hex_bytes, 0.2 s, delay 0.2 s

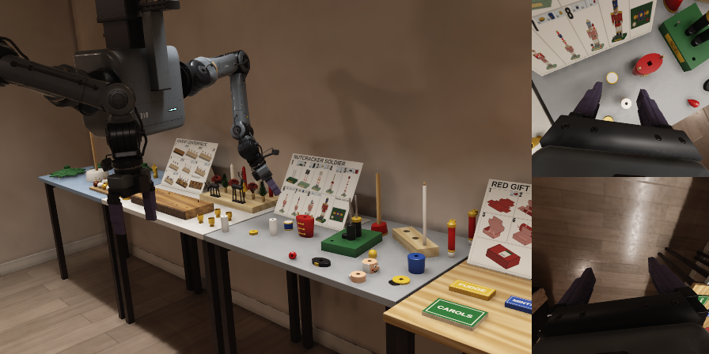R -334 372 1180, 0 100 0, 50 0 86, 94. L 1 567 2110, 48 88 5, 13 -1 -99, 62. Base. Camera 1532, -2 23 97, 100 7 0

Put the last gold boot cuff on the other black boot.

8008008008008008000006547898288E2873673565800800800
